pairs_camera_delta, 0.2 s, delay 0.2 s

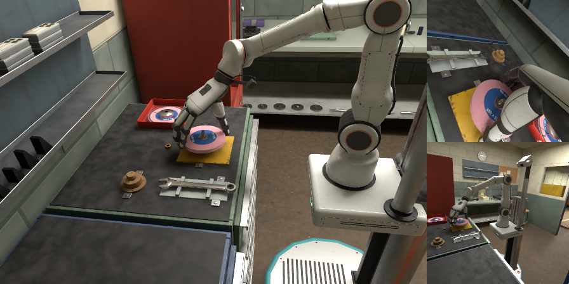R -23 -18 1094, 5 82 57, -91 27 -32, 136, tips 21 -8 177, 31 158 172, 6 159 172, -17 153 171, -39 147 146. Base. Camera 667, -5 -82 -57

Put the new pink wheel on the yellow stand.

position x=-1 y=+1 z=+1 rotation rx=+0.1 ry=-0.1 rz=+0.1 grip=-4 thumb thumb_x=-1 thumb_y=+0 thumb_z=+0 index index_x=+0 index_y=+0 index_z=+1 middle middle_x=+0 middle_y=+0 middle_z=+1 ring ring_x=+0 ring_y=+0 ring_z=+1 little little_x=+0 little_y=+1 little_z=+0 | base forward=+0 left=+0 turn_left=+0.0
